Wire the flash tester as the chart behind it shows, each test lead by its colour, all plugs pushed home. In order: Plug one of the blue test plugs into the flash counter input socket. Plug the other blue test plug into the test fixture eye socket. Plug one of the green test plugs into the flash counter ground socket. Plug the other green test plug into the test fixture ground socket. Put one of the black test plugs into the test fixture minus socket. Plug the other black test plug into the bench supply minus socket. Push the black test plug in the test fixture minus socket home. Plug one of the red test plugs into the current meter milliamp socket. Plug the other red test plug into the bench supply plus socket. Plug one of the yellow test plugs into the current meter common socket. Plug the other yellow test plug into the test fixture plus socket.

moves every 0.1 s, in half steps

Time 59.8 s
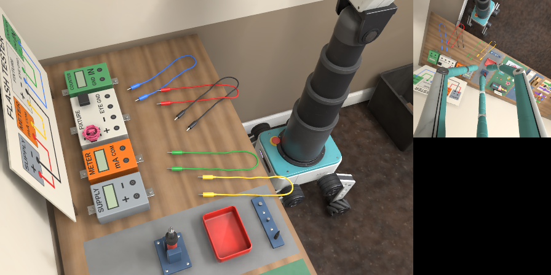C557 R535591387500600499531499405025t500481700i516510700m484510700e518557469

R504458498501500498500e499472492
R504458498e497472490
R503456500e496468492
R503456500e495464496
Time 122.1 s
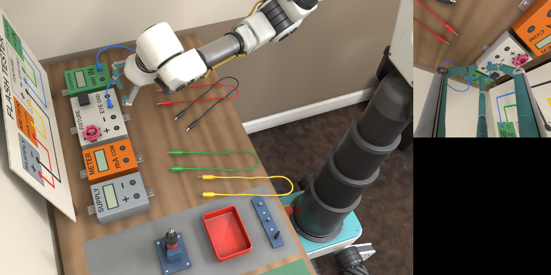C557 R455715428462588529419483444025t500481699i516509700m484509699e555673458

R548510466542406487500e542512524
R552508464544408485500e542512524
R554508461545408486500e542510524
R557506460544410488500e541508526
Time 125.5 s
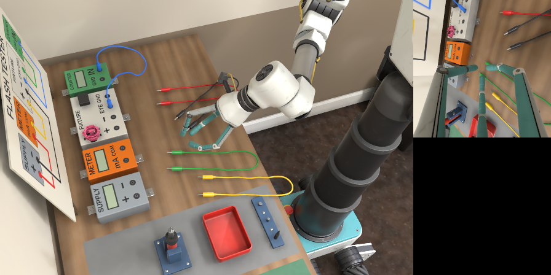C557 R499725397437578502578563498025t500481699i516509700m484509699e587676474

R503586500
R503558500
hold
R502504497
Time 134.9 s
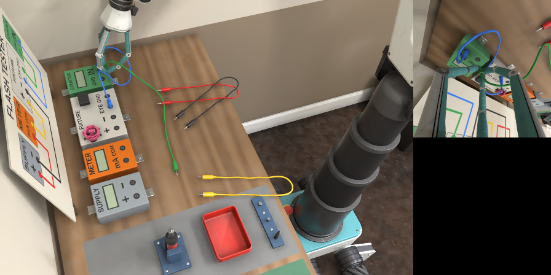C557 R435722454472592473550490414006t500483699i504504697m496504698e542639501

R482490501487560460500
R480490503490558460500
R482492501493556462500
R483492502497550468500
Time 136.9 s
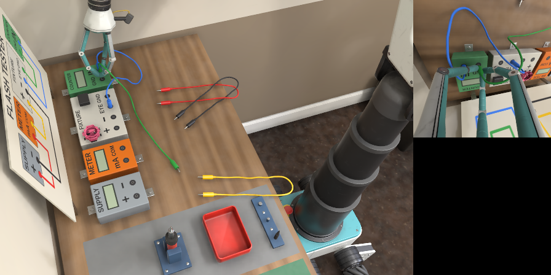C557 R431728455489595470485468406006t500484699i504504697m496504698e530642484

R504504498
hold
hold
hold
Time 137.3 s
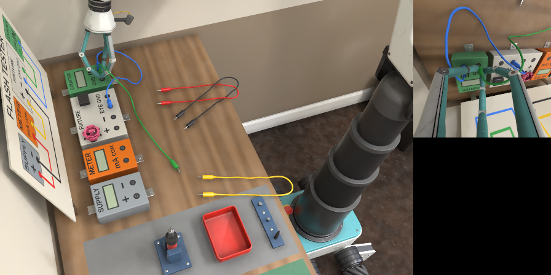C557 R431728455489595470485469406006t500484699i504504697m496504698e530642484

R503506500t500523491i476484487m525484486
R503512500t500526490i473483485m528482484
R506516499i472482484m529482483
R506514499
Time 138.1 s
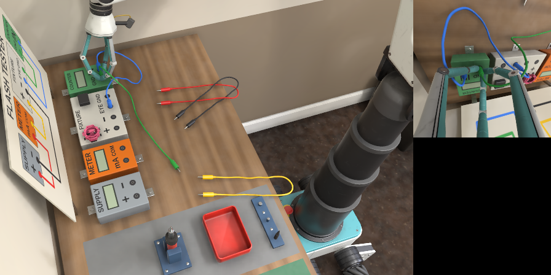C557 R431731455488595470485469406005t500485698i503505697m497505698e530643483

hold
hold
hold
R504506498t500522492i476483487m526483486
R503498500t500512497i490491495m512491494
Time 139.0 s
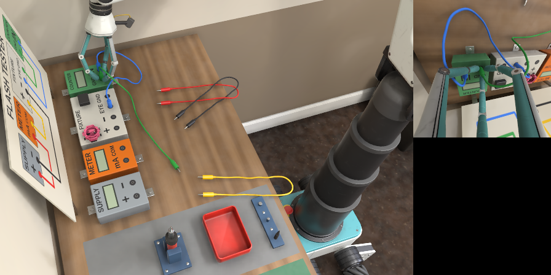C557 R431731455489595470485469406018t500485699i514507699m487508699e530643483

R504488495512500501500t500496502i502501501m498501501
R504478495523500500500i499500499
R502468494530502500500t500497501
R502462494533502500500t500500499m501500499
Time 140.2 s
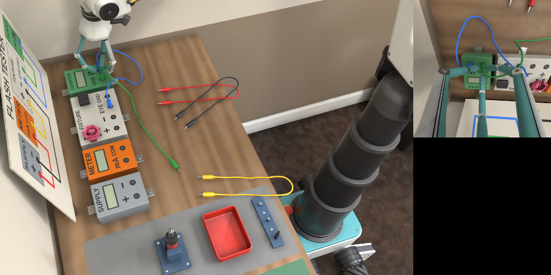C557 R431723456490599502485500401018t500485699i513507699m487508699e527641481

Rt500504500i497498500m503498500
Rt500504500i497498500m503498500
Rt500504500i497498500m503498500
Rt500504500i497498500m503498500
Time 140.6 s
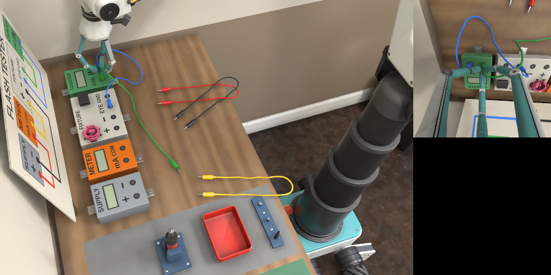C557 R431723456490599502485500401008t500491699i509505699m491506699e527641481

Rt500504500i497498500m503498500
Rt500504500i496498500m503498500
Rt500504500m504498500
R503498500t500505500i496498500m504498500
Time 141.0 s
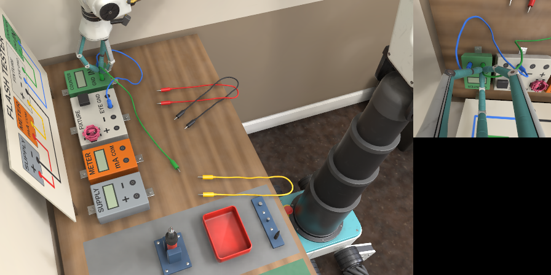C557 R431723456490599501485500401002t500494700i507504700m493504700e527641481

R503506500t500506500i495497500m505497500
R503514500t500507499i494497499m506497499
R504520498t500503499i493496499m502498499
R507528498t500506497i493496497m506495497
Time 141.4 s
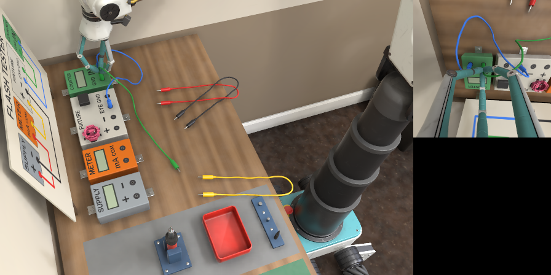C557 R431724456489599501485500401001t500496701i506504701m493505701e527641480

R507534498t500510496i488492494m512492495
R510538497
R510542497
R511544498500500497500
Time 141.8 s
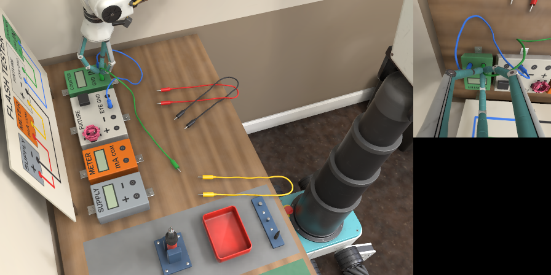C557 R431725456488599501484500401000t500497699i506504700m493505699e527642480

R511544496t500511497i487492495m512491496
Rt500512496i486492495m514490495
Rt500514495i486493495m517491494
Rt500515495i486492496m520492493
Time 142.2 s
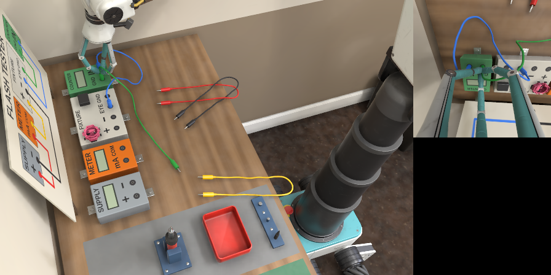C557 R432726456488599501484499401000t500496700i503502697m490502700e528642480

Rt500516494i485491495m522492492
R506532499t500517494i484491495m523491492
R504516498t500518493i482490494m524490491
R503502500
R503498500t500510495i490494496m517494493
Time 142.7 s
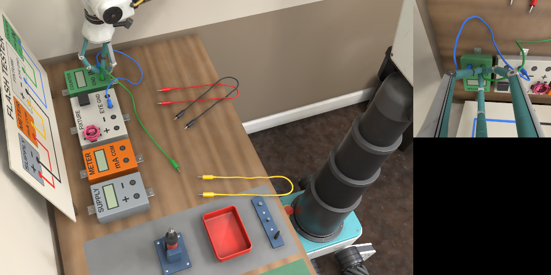C557 R432726456489599501484499401000t500497700i503502698m490502700e528642480

Rt500494498i504502500m503502497
Rt500484500i514507502m493507499
Rt500482501i515509502m491508500
Rt500489501i512507502m491507501
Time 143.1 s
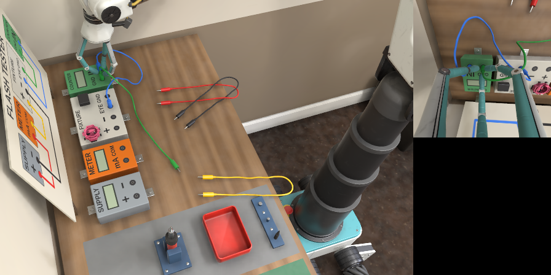C557 R432726456490599501484500401022t500482699i515508699m485508699e528642481

Rt500497500i504502500m497503500
hold
R504492498i499500500m501499500
R504464501
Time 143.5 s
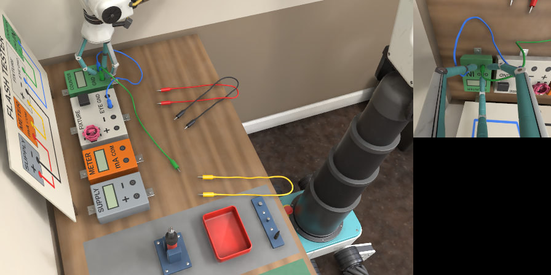C557 R432726456490599501484500401030t500479699i519510699m482511699e528642481

R504432501498504499500
R513406490494518495500
R526406475487538490500
R544434451481562486500
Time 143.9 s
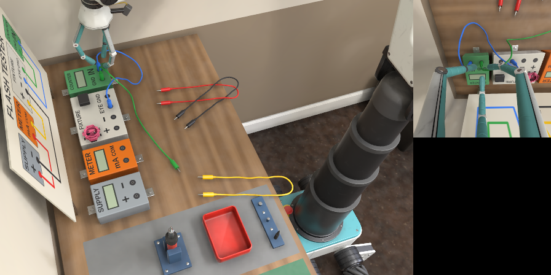C557 R434712454492600498474496404029t500479699i518511699m482510699e528639484

R558470436478580479500t500502500i498499500m501499500
R566498425476588472500t500508498i490494497m510494497
R567510423478590469500t500501500i499499500m501499500
R567514423481590466500t500499501m498501501
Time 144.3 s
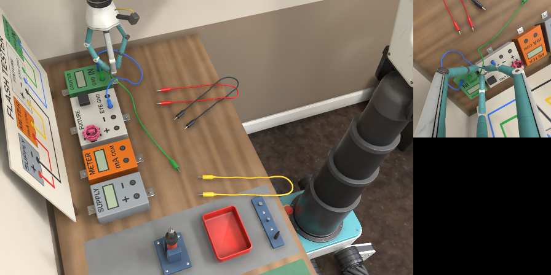C557 R446709441503599486428492431017t500484698i512507698m488507698e530644482

R567514423483590462500
R567514423486588459500
R567516423491588456500
R567516423493586452500e517526478
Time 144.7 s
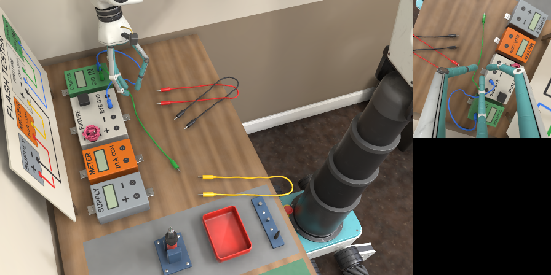C557 R459712426515595471402510481025t500481700i516509699m484509700e535653476

R567516423495584449500e516522485
R568520426498582446500e514514495
R566526425500582443500e516520489
R563536429504578441500
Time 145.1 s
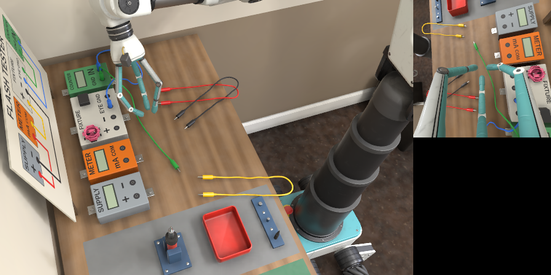C557 R471716411528587459414542531025t500481700i516509699m484509700e538657474

R559546431506574442500
R553560439505560449500
R544568448504544461500
R534570461504524478500
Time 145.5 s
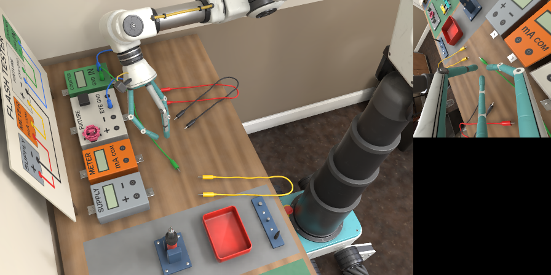C557 R481726399537578449451563560025t500481700i516509699m484509700e542663466

R524562471
R515540484
hold
hold
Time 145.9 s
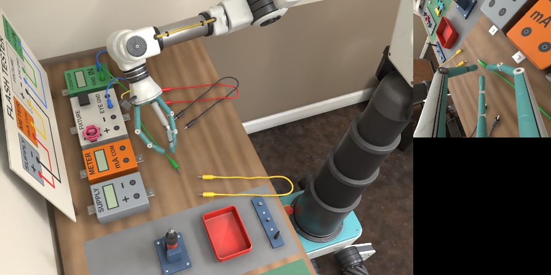C557 R485735396537577448456564563025t500481700i516509699m484509700e544666463

hold
hold
R507506488
R514516475
R518524466500498500500
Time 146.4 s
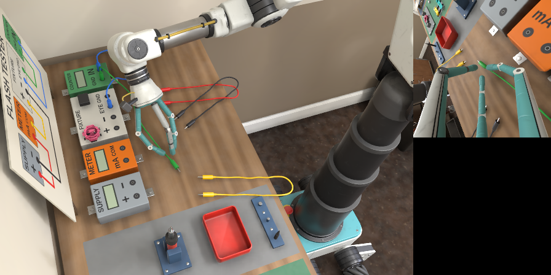C557 R485736394537577448455564563025t500481700i516509699m484509700e545666462

R520526467
R518528473502498501500
R514530481
R508530489
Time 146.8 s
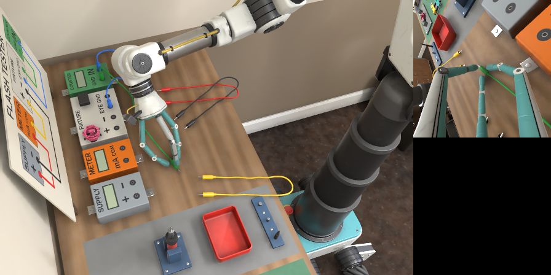C557 R488741389538577449455564562025t500481700i516509699m484509700e546668459

R506528495
R504520498
Rt500506500i497502502m504503502
Rm504505502
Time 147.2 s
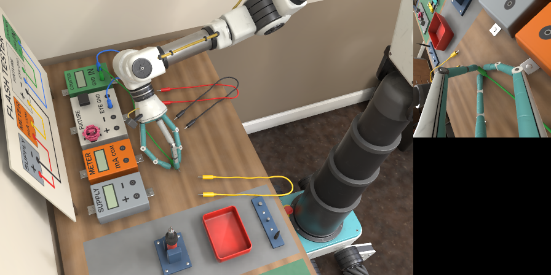C557 R488744389537577448454564562018t500482700i514502697m485501697e545668457

R507512498t500501499i498504502m504505502
Rt500500499i497504502m505504502
Ri497504502m500507502
Rt500502499i499506501m501506501
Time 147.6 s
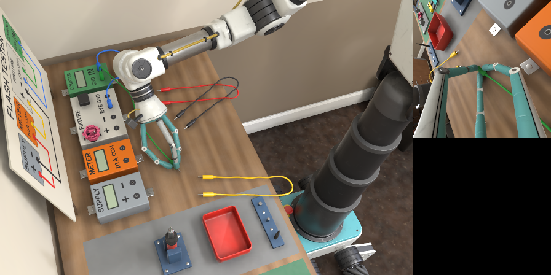C557 R488744389537577448454564562014t500482700i511500698m489499698e545668457

Rt500507498i495504499m507504499
Rt500508498i494503499m509503499
R507506498
R506498499i493502499m508502499
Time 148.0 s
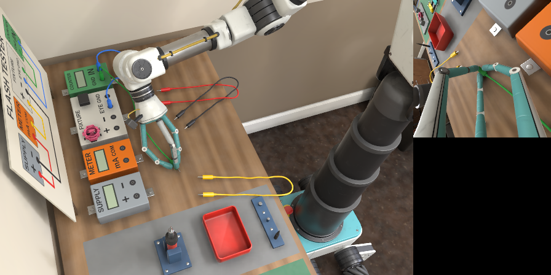C557 R488744388537577448454564562012t500484699i510500697m489500698e545668457

R506492499
R506486499t500504499
R504478501i492499498m507499498
R503468500m509498497
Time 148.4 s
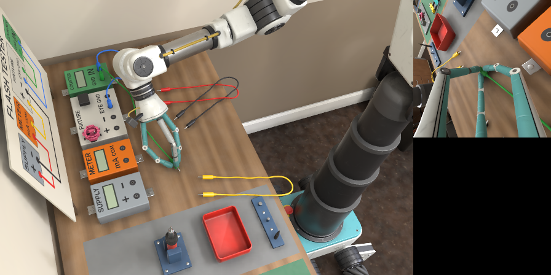C557 R488742388537577449454563563010t500488698i510503698m489502698e546668458

R503470500i491498497
R503480500
hold
hold
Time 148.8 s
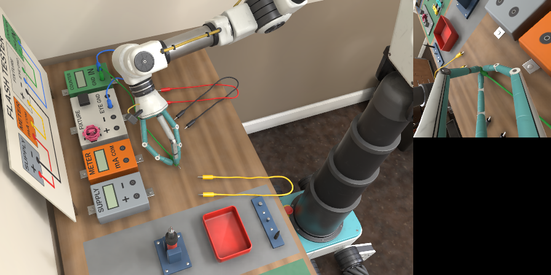C557 R488739389537577449455563563009t500488698i510503698m490502698e546668459

Rt500500501m509497497
hold
R502482501502504501500
R498456506506514502500
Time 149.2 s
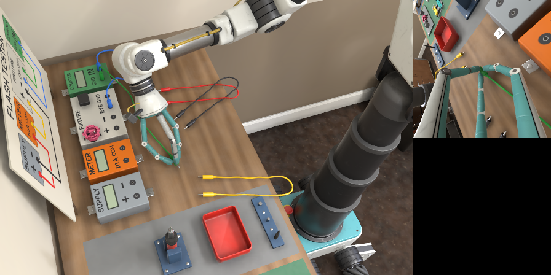C557 R488737389537578449455563564010t500488699i510503698m490502698e546668460

R496428515510530503500
R496408519514544505500i490498497
R491402528515554506500
R483404540515560506500i491498497m509498497
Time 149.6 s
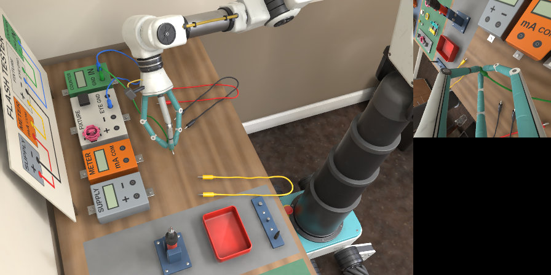C557 R485722393519583448474555579010t500488699i510502698m489502698e554670468

R469422554512562507500t500500499
R459450569510564507500
R450474580507564508500
R447488585504564508500
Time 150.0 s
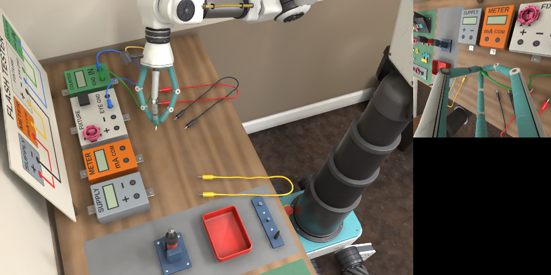C557 R475713406494587451505550587010t500487698i510502698m489502698e562671474

R445494587501562508500m510499497
R447498585498562509500
R448500586496562509500
R447500585492562511500t500503499i493499498m508500498
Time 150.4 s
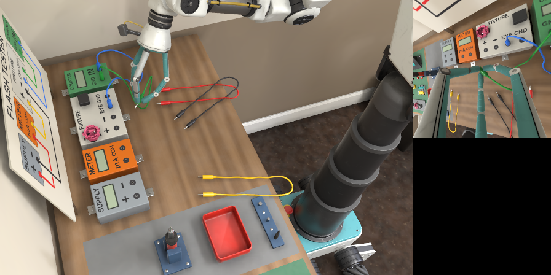C557 R463713423471585456536552577010t500488698i510502698m490502698e570673475

R447500585489562512500e542518481
R445500587486562515500e538518476
R445508584484562515500t500501500m508499497e534520465
R444520578481560516500i492499497e527528430
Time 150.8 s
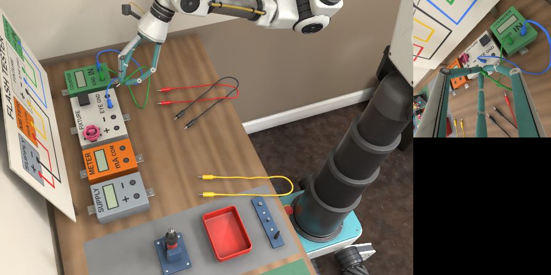C557 R451714439448578464557563553009t500489698i510503698m490503698e577677470

R450540560480556517500e522536384
R463564532480552517500e522534354
R480578507485542514500e520524376
R489578494490526510500t500502500i492498498m509498498
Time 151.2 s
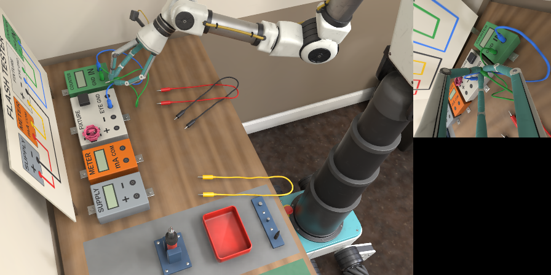C557 R443725446432568473563573526009t500489698i510503698m490503698e582682448

R495564494496512505500
R497546498i491498498
R501526498500502500500t500503499m509498497
R501512498m510498497
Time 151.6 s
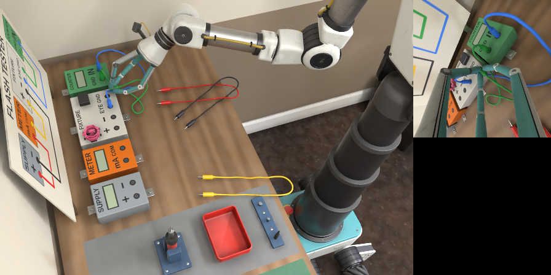C557 R442733446430567474563575523008t500489698i510502699m489500698e582683444

R504506498
hold
hold
R507506498t500503499i492500498m509501498
R510510500t500499500i497503499m503504499
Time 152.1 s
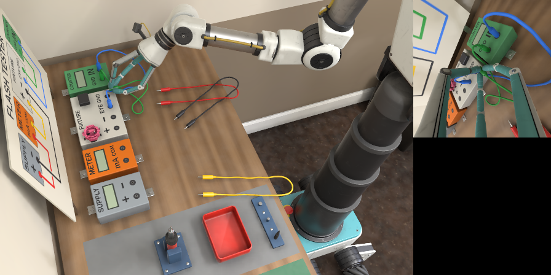C557 R442733446430567474563575523009t500489698i510501698m489500698e582683444

R514512501t500494501i503506501m497508501
R514514501t500494501i506508501m495509501
R513512500t500495501i506509501m494510502
Ri498502501m501502501
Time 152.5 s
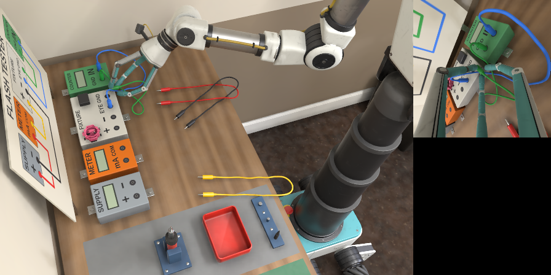C557 R444734447430566475563575522023t500480700i515507699m485508699e584683444

Ri496500501
Rt500501500m504498500
Ri495499500m504497500
Ri496499500m504497500
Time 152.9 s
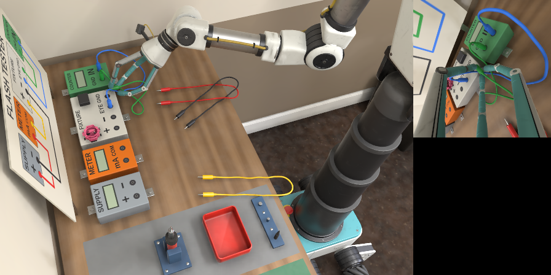C557 R444734447430566475563575523018t500478700i510505699m489506700e584683444

Rt500502500i499501500m501499500
Rt500508498i493497497m507497497
Rt500510497i491496496m508496496
hold
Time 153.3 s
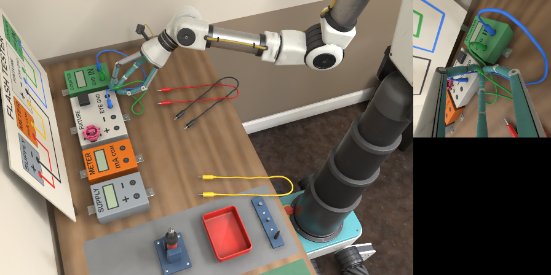C557 R444734447430566475563575522013t500480699i507503699m492505699e584683444

R504494495t500510498i491496497m508495497
R505486496t500511497i490495496m509495496
R504480498t500512497i489494496m511494496
R502474497503498500500t500512496i489493495m511493495
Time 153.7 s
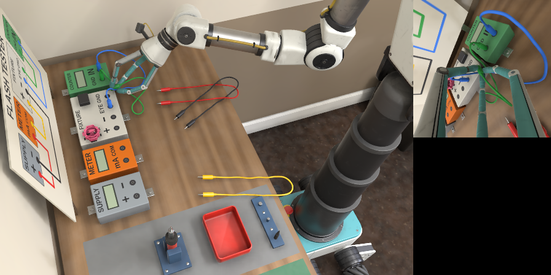C557 R444733447430567474563574523009t500483699i505504698m493505698e584683444

R499468494511494496500t500508498i492494497m508494497
R498464493523488490500t500506499i494495498m507495498
R493464492538480483500t500508498i492494497m509494497
R489466492548474476500t500507498i494495497m507495497e436484535
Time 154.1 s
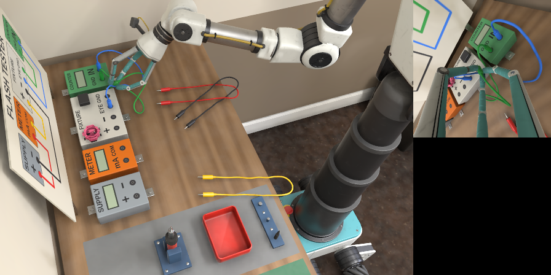C557 R444728446436574479565567536008t500483699i504504698m493505699e580683445

R487468490552468471500t500508498
R486470489551466468500m507494497
R488474486548464466500
R486476482546462465500
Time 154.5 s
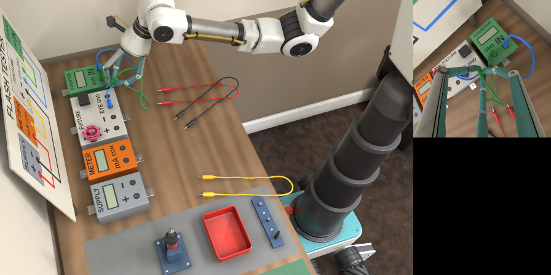C557 R442724445454589494564538567007t500483699i503504697m494506699e565678451

R486480482543460462500
R483482482540458460500
R483484480534458458500
R483486480531458458500
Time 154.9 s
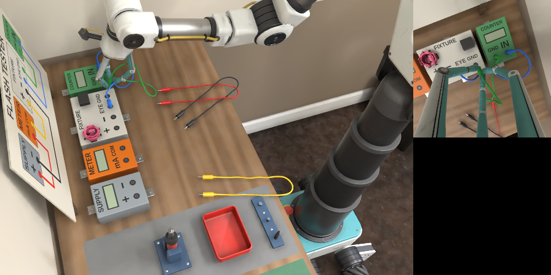C557 R440722443478597509548503588007t500483699i503504698m494505699e545669450

R484488481526462459500
R485490484523464462500
R486492485518470466500
R490494487513476472500
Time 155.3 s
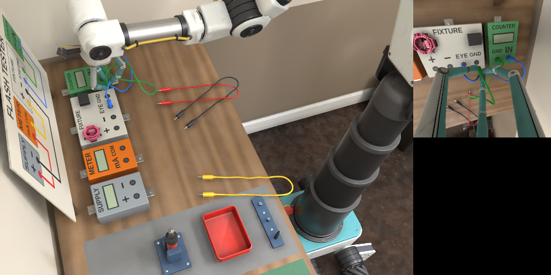C557 R438721441499598522524479595007t500483699i503504698m494505699e529657444

R496494492508486483500t500509497i493494497m509493496
Rt500511497i491492496m511492495
Rt500512496i490492495m512492494
hold
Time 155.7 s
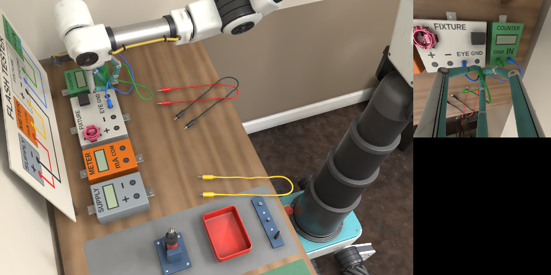C557 R438721440505597525517474595006t500484699i503504697m494504699e525653441

hold
Ri490492496
hold
hold
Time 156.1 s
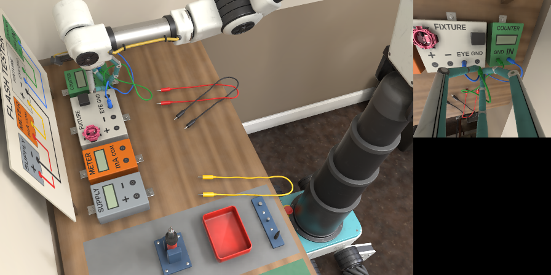C557 R438721440504597525517475595006t500484699i503504698m494504699e525653441

hold
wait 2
R500508500494500501500
R498520503492500501500e496496512
R498526503492500501500
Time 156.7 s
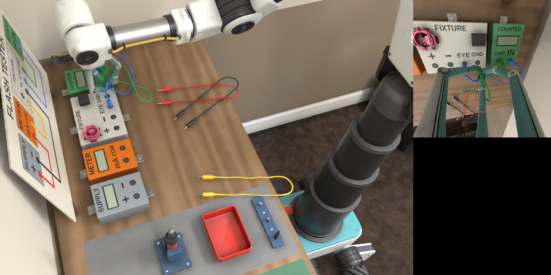C557 R437723440504597522517477596006t500484699i503504698m494504699e525653442

R500522503
R501514498
R502508497
R502506497
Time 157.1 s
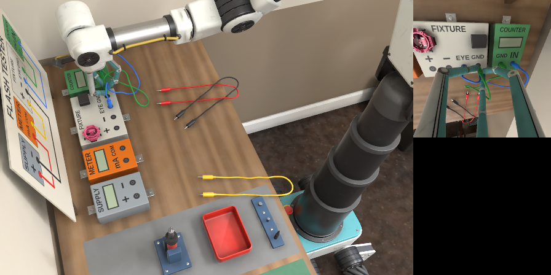C557 R437727440504598520517479596006t500484699i503504698m494504699e525653442

R504504498
R503504500
R503502500
hold
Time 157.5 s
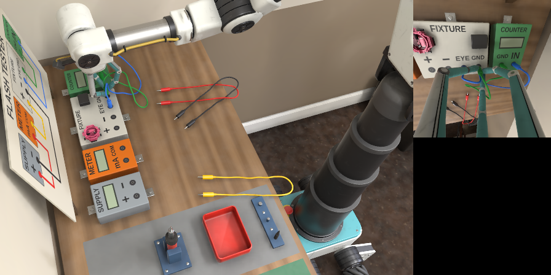C557 R437728440504598520517479596006t500484699i503504698m494505698e525653442

R504500498
hold
Ri489491495m513491494
Rt500513496i487490494m515490493
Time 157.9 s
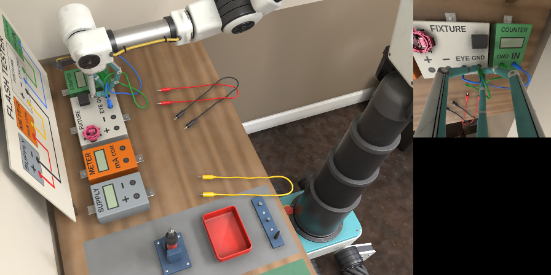C557 R437728440504598520517479596006t500484699i503504698m494505698e525654442

Rt500518494i481487491m520487490
R503506500t500525490i473482484m529482484
R503512500t500526490i472482484m530481483
R503516500t500526490
